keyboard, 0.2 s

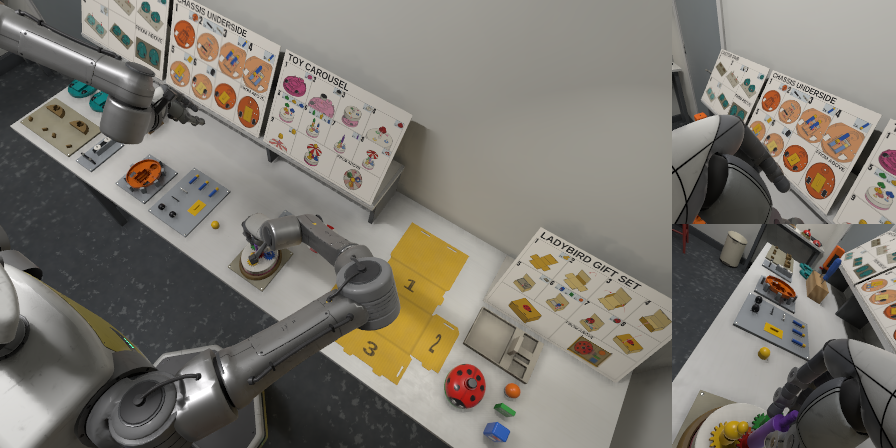R -180 1085 519, -3 100 -1, -65 -1 76, 10, tips 16 37 134, 26 64 136, 6 63 135, -11 46 60. L -303 752 701, 54 79 30, 49 0 -87, 15, tips 15 -29 134, 16 -73 135, 7 -47 80, -11 -43 71. Base. Camera 2015, 4 88 48, 100 -4 0

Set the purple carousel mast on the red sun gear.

R> x2 thumb 0 -11 3 index 2 7 3 middle 0 2 2 L> x1
